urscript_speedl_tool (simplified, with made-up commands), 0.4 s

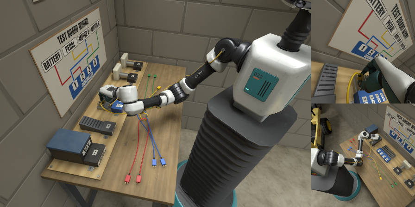R -235 625 668, -31 92 23, -72 -38 57, 7, tips 14 32 124, 16 61 125, 6 45 63, -10 43 55, -22 42 50. Base. Camera 782, 4 68 73, 100 -6 0

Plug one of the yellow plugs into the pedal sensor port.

speedl(in_tool([-0.011, -0.034, -0.002, -0.01, 0.35, 0.81]), a=5)
rq_move(255)
set_thumb([0.000, 0.000, 0.000])
set_index([0.000, 0.000, 0.000])
set_middle([0.000, 0.000, 0.000])
set_ring([0.000, 0.000, 0.000])
set_little([0.000, 0.000, 0.000])
set_base([0.000, 0.000, 0.000])
